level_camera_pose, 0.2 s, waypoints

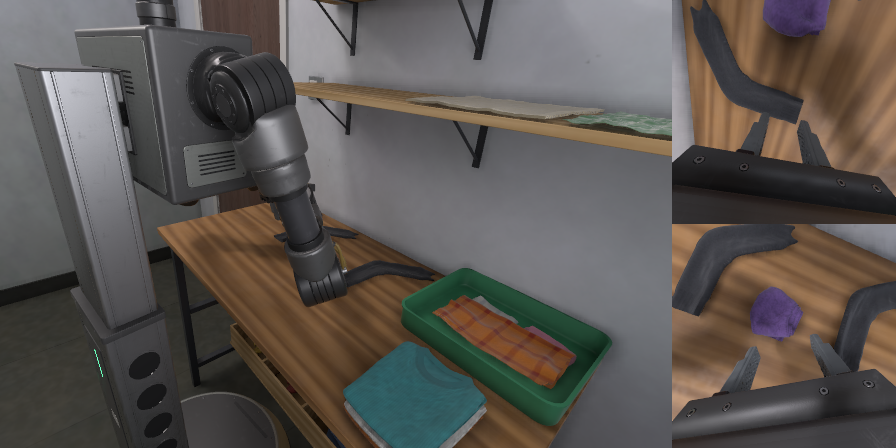R -51 490 973, 31 88 36, 93 -20 -30, 71. L -158 478 1125, 18 97 16, -72 25 -65, 40. Base. Camera 585, 2 41 91, 100 -5 0
R487623493531588536593480470071 L461620531518597516428525435040 B500500500

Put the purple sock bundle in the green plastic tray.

R489623500526593525585490448098 L461619531517597516427523435040 B500500499
